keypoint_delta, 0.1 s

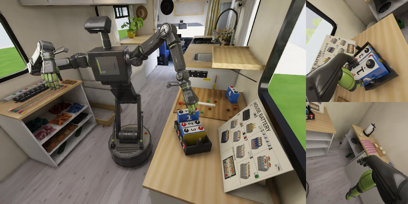R -603 344 771, -1 100 0, 32 0 -95, 96, tips 15 -12 123, 21 106 124, 4 106 125, -13 107 122, -28 104 102. L 196 553 696, 17 98 3, -17 0 99, 41, tips 14 -19 124, 24 -74 126, 6 -75 125, -10 -43 56, -22 -42 51. Base. Camera 726, -4 56 83, 100 7 0

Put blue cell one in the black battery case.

R500500500t500500500 L498501500502500485498499514t505450477i497527492m499525491r500501500l501501501 B500500500
